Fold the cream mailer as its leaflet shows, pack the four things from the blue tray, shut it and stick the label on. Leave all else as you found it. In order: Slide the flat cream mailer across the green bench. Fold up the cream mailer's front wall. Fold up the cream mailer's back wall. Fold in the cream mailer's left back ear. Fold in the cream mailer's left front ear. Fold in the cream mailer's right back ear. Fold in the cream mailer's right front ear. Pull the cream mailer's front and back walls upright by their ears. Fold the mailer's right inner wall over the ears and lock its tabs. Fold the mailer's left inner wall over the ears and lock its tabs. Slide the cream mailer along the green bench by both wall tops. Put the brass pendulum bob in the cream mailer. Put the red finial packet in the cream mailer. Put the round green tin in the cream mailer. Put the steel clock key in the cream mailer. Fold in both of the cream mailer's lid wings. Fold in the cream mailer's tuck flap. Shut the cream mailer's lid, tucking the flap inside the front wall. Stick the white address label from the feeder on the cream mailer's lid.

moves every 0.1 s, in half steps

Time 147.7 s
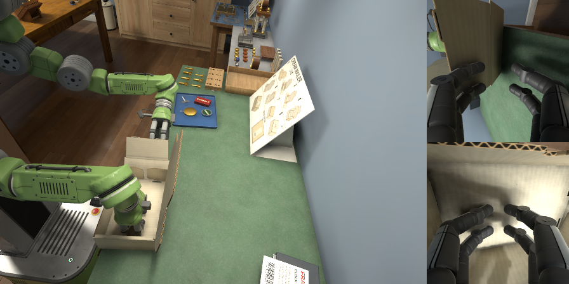C544 R461664331499597523497477597015t519486646i518517647m482517647r482485646e386608325 L468653390500548412500588548037t518527646i518473646m482473646r482527646e393611433

Rt499489504r500491503 L504476452498500500500
Rt499488504r500490503 L501472445494500501500
Rt499488504 L500478441488500500500
Rt499487504 L501488443486500500500
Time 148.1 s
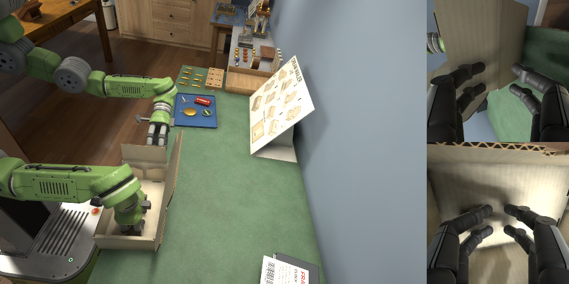C544 R461664332499597523497477597016t519485646i518517647m482517647r482484646e386608325 L468648378500543410500590543037t518527646i518474646m482474646r482527646e392612430

Rr500490503 L501494445488500500500
Rt499487504 L500500451
Rt499487505 L501506460504500499500i500500501
Rt499486505r500490504 L499506467530500501500
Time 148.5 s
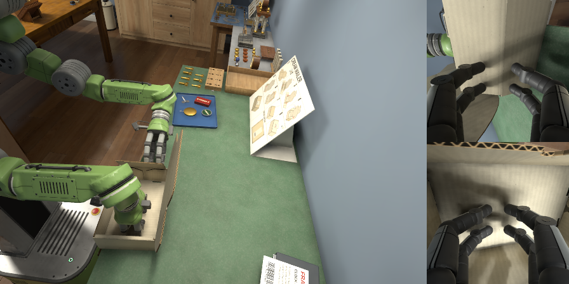C544 R461664332499597523497477597016t519485646i518517647m482517647r482484646e386608325 L468648369500543410500590543037t518527646i518473647m482474646r482527646e392613427

L500504474555500501500
Rt498486504r500490503 L502506478567500499500t500497499i500505499m500505499r500495499
L502510478571500500500t500493498i500510497m500511497r500489497
L501512482567498501500t500487496i500519494m500519494r500481494
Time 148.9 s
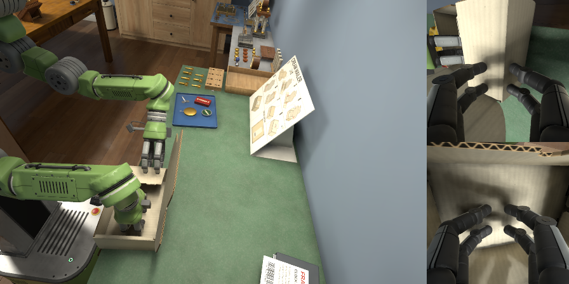C544 R461664332500597523498477597017t519484647i518517647m482517647r482483647e386608325 L468650366500580439500561580027t518522645i518478645m482479645r482521645e393607420

L502516488557498501500t500487496i500520493m500519494r500482494
L502512490535500500500t500505503i500493503m500493503r500506503
L501506492t500510504i500486505m500486505r500510504
Rt498487503 Lt500510504i500484505m500484505r500511504
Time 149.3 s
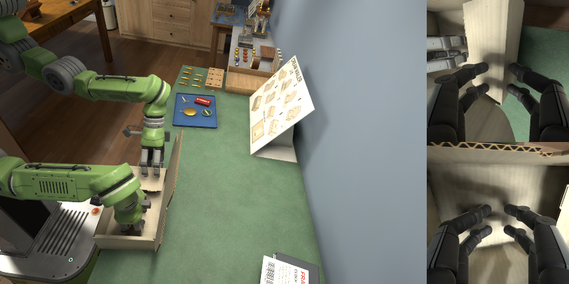C544 R461664332500597523498477597017t519484647i518517647m482517647r482483647e386608325 L468652365500590457500543590033t518525647i518476647m482476647r482524647e395603415

Rr500491502 Lt500504501i500490502m500490502
Lt500499500r500500499
Lt500498499i500498500r500498499
Lt500498499i500500499m500500499
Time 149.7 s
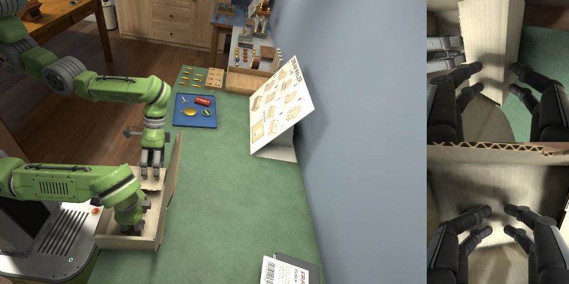C544 R461664332499597523498477597017t518484646i518517647m482517647r482483646e386608325 L468652365500590457500543590040t518525647i518469648m482469648r482526647e395604415

Rr500490503 Li500502499m500502499r500499500
Li500503500m500503500
Rt499488504 Li500504500m500504500
Lt500497499i500504499m500504499r500496499
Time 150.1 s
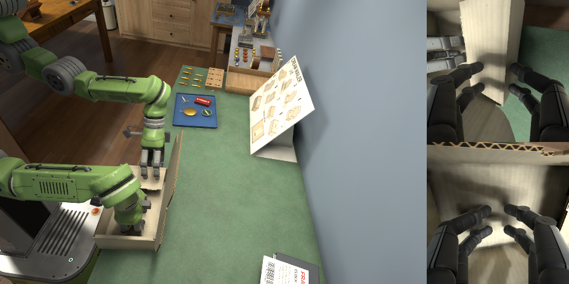C544 R461664332499597523498477597017t518484646i518517647m482517647r482483646e386608325 L468652365500590457500543590037t518525647i518471647m482471647r482525647e395604415

Rt500488504 Lt500493498i500509497m500509497r500491498
hold
L500502498506500499500t500494499i500508498m500508498r500492498
L501508496524500492500t500495499i500505499
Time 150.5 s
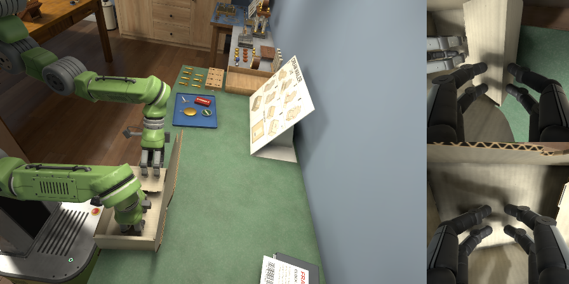C544 R461664332499597523498477597017t518484646i518517647m482517647r482483646e386608325 L468652365501592460500540592026t518520646i518477645m482478645r482520646e395604415

L499516494539498486500
Rt500489504r500490504 L499520492547496486500m500502500
L499526492547496486500t500499500i500502500r500498499
L499528492538496488500t500501500i500501500m500499500r500501500
